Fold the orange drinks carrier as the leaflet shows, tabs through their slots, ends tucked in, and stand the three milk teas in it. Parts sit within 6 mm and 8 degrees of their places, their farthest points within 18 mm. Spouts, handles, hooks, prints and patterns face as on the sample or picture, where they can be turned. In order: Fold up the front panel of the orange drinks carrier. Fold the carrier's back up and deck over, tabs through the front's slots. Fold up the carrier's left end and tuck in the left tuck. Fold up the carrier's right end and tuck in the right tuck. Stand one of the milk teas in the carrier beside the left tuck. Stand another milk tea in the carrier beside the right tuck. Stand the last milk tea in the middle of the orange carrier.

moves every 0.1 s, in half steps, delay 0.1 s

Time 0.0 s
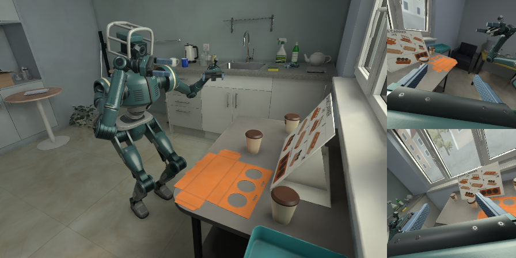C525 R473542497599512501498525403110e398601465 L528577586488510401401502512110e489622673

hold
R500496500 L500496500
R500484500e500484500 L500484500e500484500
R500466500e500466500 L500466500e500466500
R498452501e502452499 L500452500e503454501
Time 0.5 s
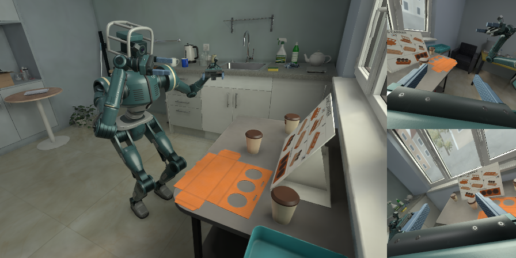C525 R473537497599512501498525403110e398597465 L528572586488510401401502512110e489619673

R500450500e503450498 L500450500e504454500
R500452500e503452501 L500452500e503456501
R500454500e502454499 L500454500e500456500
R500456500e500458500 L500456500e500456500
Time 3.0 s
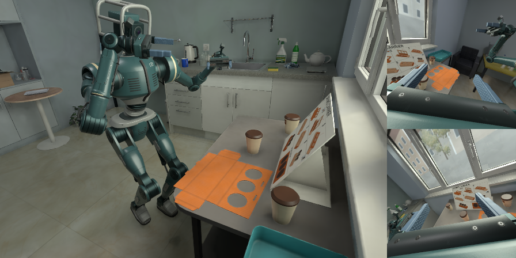C525 R481518458599512501498525403110e406577425 L535554547488510401401502512110e496599634

B553461501
B554461501
B553461501
R500500500 B551462501
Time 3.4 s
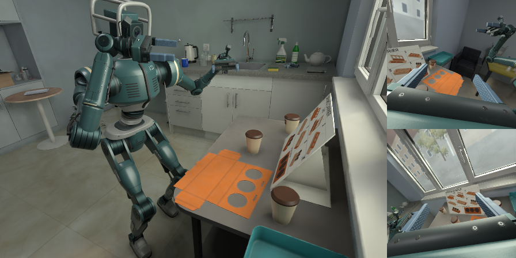C525 R487518427599512502499525403110e411577398 L541554516489510401401502512110e501599607

B549463501
B547466501
B543468501
B539471501
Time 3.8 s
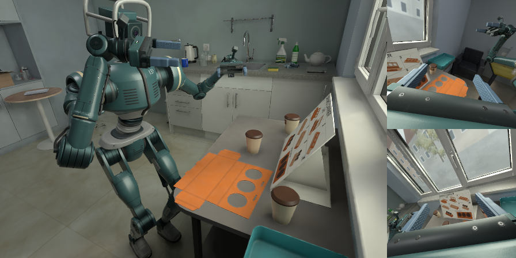C525 R491518407599513502499526403110e416577374 L545554496489510401401502511110e505599583

B534475500
B529479500
B523483500
B517487501
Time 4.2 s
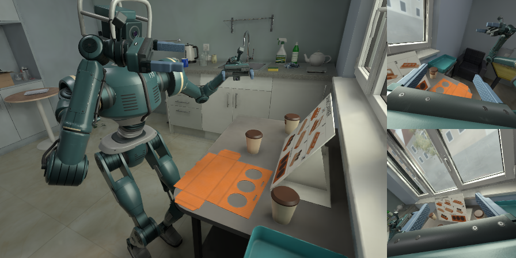C525 R494518390599512502499526403110e419577359 L548554479489510401401502511110e508599568

B511492500
hold
hold
hold
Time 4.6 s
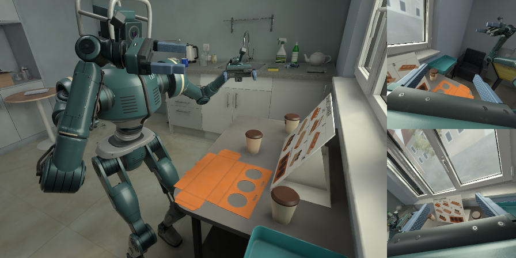C525 R495518388599512502499525403110e419577355 L548554477489510401401502511110e509599564

hold
hold
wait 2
E502508
E507532
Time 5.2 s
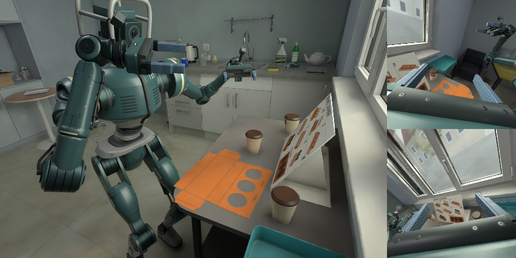C525 R495518388599512502499525403110e419577355 L548554477489510401401502511110e509599564

E514566
E521598
E526616
E526615
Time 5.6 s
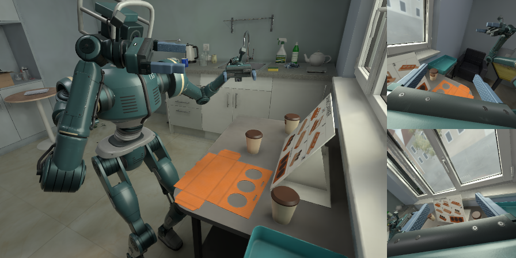C525 R495518388599512502499525403110e419577355 L548554477489510401401502511110e509599564

E521595
E513561
hold
hold
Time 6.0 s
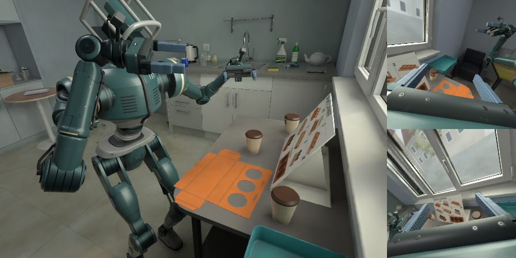C525 R495518388599512502499525403110e419577355 L548554477489510401401502511110e509599564

hold
hold
hold
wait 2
Le505514487
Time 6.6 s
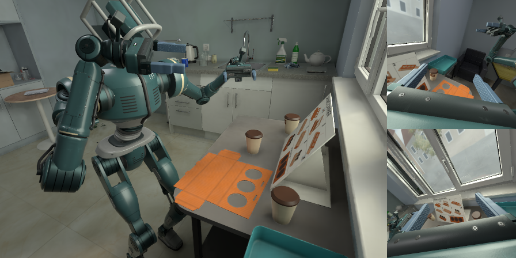C525 R495518388599512502499525403110e419577355 L548554477489510401401502511110e509599564

Le510526472
Le512532462
Le513530460
R500502500500500500474 L499502498500500500460e513530458
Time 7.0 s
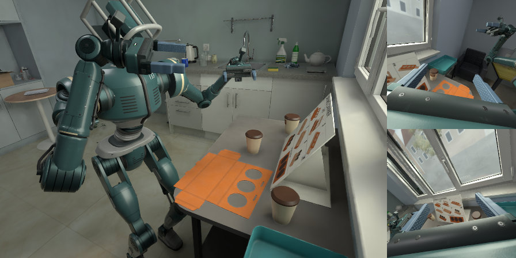C525 R495518388599512502499525403110e419577355 L548554477489510401401502511110e511604557

R496518506496496502500 L491514489506502498460e508520473
R493540514491490504500 L480530474512504497460
R490568522484482504500 L467550458520506496460
R488586529479476507500 L457566444526508494460
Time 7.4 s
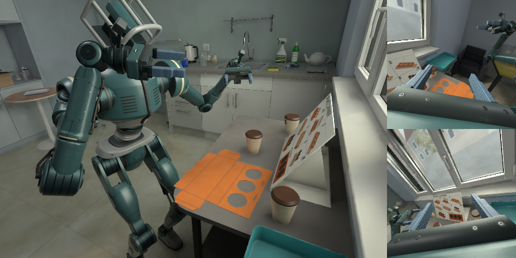C525 R494526391599515508505519402084e415583356 L545559472487518402401503514080e511607554

R486598530477474507500 L452576438527510493460
R487600531475474508500 L451576436527510493460
R486602530476474510500 L452576438529510492460
R488602529476472510500 L452576438529510492460
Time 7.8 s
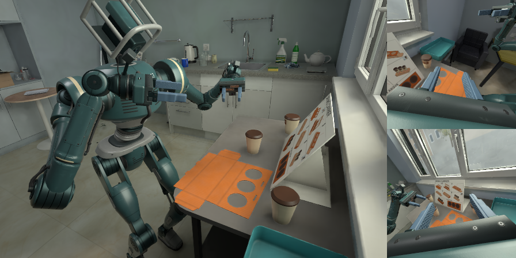C525 R491547397594524523523503403084e403595359 L535575459482538409402505522044e513603557

R488604529478472509500 L452576438529510492460
R488602529477474507500 L452576438529510492465
R486602530475474508500e454534524 L453574440529510492500e556460474
R485602530476474510500 L454574441527510493500e556482448
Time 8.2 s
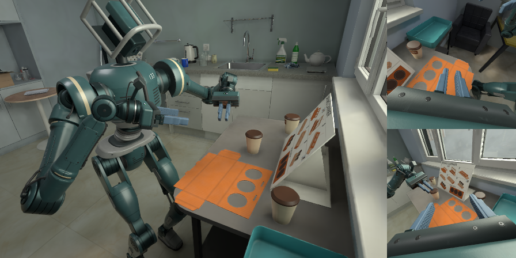C525 R488571404585537537544488411084e391603364 L523593444478559422405505531003e523595555

R483602531476474510500 L455572441527510493500e548512423
R481602532475474508500 L455574439529508492500e539534401
R479602533475474508500 L455574439529508492500e527544389
R479600533478474509500 L455572441529510492500
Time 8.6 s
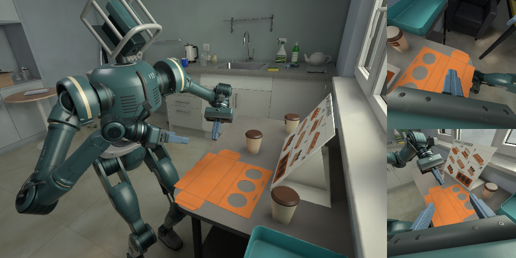C525 R485590410576547544559478422084e383607368 L515607433477573436407503537000e531600536

R479600533478474509500 L458572446527510493500
R477600533476474510500 L462574451527510493500
R477600533475472508500 L470584459519506494500
R483598531477474507500 L477592466
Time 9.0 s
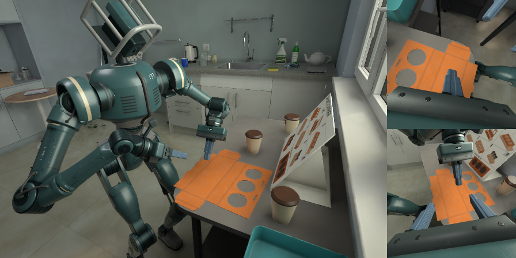C525 R480610416564560549574471439084e379609371 L507623422477585452410500543000e531607517

R495598528483482507500 L484584478
R506596526 L490562487
R510582520 L497534493
R510560513 L499516498
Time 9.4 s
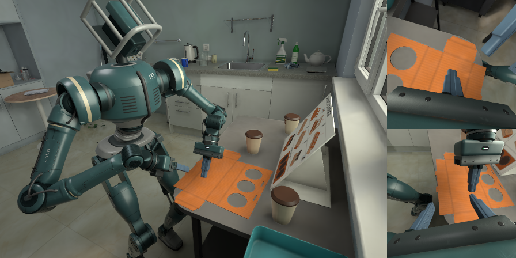C525 R481631422558565550579469448084e379614376 L505637418478585452410500543000e527612517

R508534508
hold
R500504500 L500500500
R500500500
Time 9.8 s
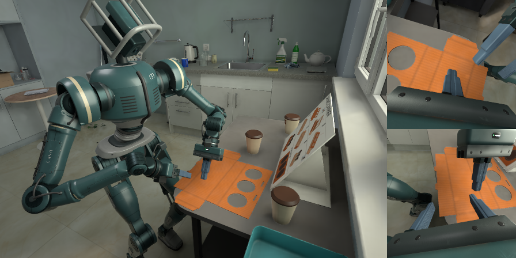C525 R482634422558565549579469448084e379615377 L505637419478585452410500543000e527612517

hold
hold
hold
R501516497 L502512499
R502532495 L502524499
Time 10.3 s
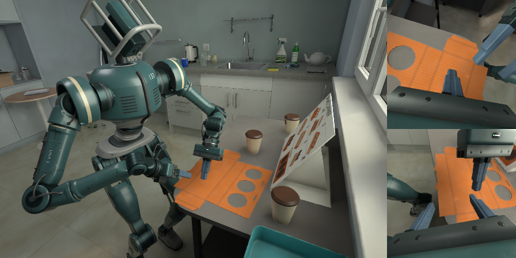C525 R482635422558565549579469448084e378615377 L505638418478585452410501543000e526612517

R502542495 L501538497
R502538495 L503544497500498500500
R501524497 L502540499
L500530500
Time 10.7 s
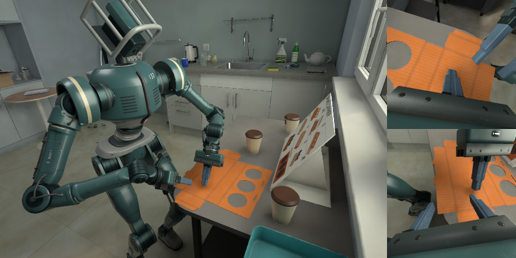C525 R482643421558565550579469448084e377616379 L506646418478585452409500542000e524614518

R500500500 L500522500
L500526500
hold
hold
hold
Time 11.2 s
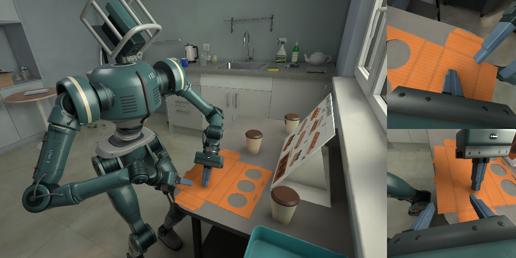C525 R482643421558565549579469448084e377616379 L506646418478584450409501542000e524614519

hold
R503500497
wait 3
R504510498
R507518495
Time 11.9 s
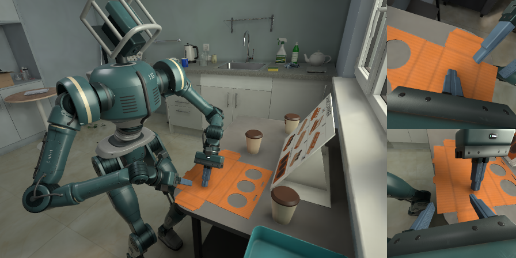C525 R483643421558565549579469448084e377616379 L506646418478584450409501542000e524614519

R510516494
R510504492
R508494494
R507488495
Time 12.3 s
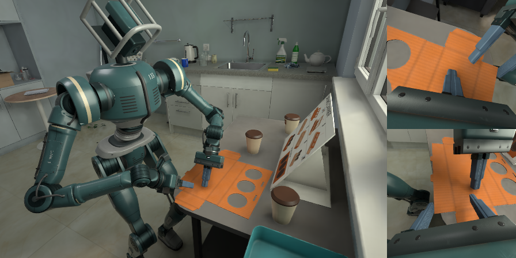C525 R484645420558565550579469448084e379616379 L506646418478584450409501542000e524614519

R507480495
R508474492
R513468490
R517464489
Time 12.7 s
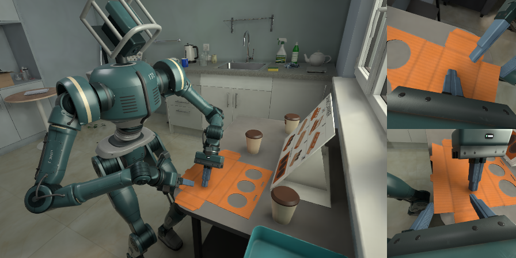C525 R484641420557565550580469448085e380616378 L506646418478584450409501542000e524614519

R523466484503502501500 L499526503
R527474482505502507500
R532486478510502513500
R534502477512500519500
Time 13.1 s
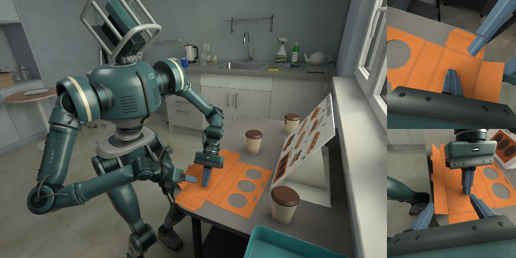C525 R488635417555566551581474447085e387615375 L506646418478584450409501542000e524614519

R533520480516500522500
R528534484516502523500
R521544487513502521500
R513546490510500518500
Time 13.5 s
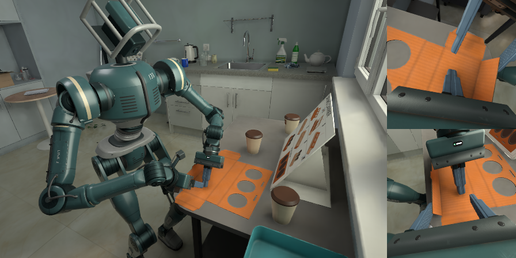C525 R493640414544568559583493445085e396615375 L506646418478584450409502542000e524614519

R508540492
R505534496502502504500
R503530497500502500500
R502532495e499510513 L501524502
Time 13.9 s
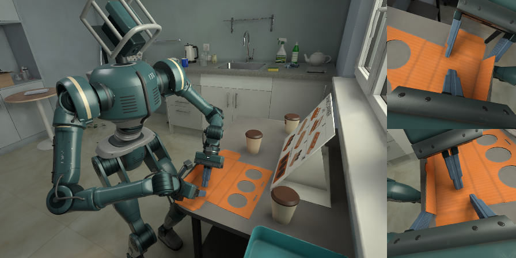C525 R494645413541568561584499445085e397616376 L506646418478584450409502542000e524614519

R502534495 L509506501
L521486498
L544466490507502497500
L558456484509502490500
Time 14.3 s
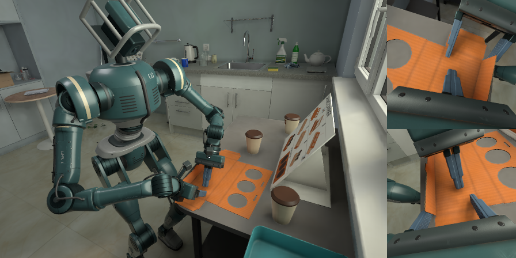C525 R495645413542566562584498446085e397617377 L510643417479585453409501543000e526612517

L569468479514504481500
L577488476520506474500e525474442
L581498475523508471500e521474437
L582502474523508471500
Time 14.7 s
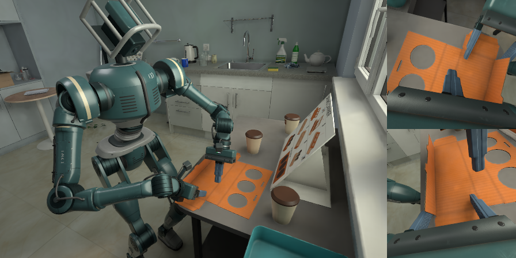C525 R495645413542566563584498446086e397617377 L525638413492593464412510547000e532606506

L582500474521506472500
L582500474521506472500
L583500476523506471500
L582500474521506472500
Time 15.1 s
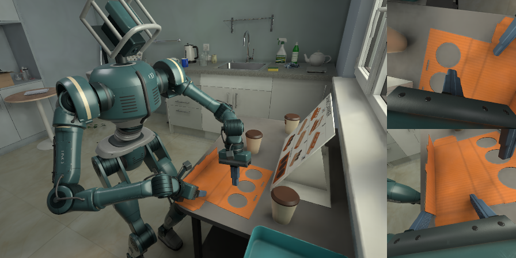C525 R495645413542566563584498446085e397617377 L539638409508597477417519552000e535598493

L581506470518506475500
L579512467514506481500
L565516468508502488500
L547518474
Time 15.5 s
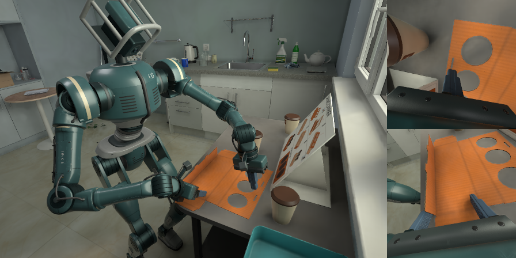C525 R495645413542566563584498446086e397617377 L556638403523597488423525558000e536592483

L525516483
L511510491
hold
hold
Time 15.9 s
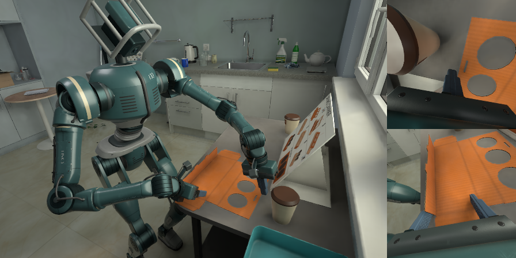C525 R495645413542566563584498446085e397617377 L560640400524596489423526558000e535592480

hold
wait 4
L504506498
hold
L504506498
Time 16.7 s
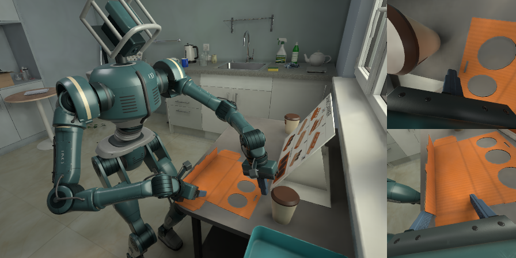C525 R495645413542566563584498446085e397617377 L560641400524596489423526558000e535592480

hold
hold
L505522496
L505538496
L501540497
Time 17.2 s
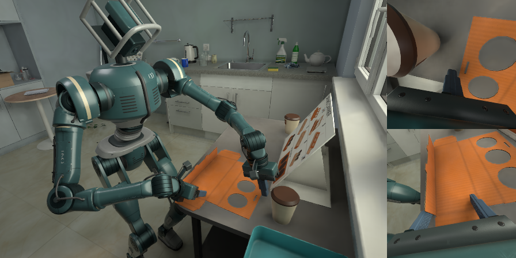C525 R495645413542566563584498446085e397617377 L561644400524596489423526558000e534593480

L498530501
L494516502
L492514506
L488514507
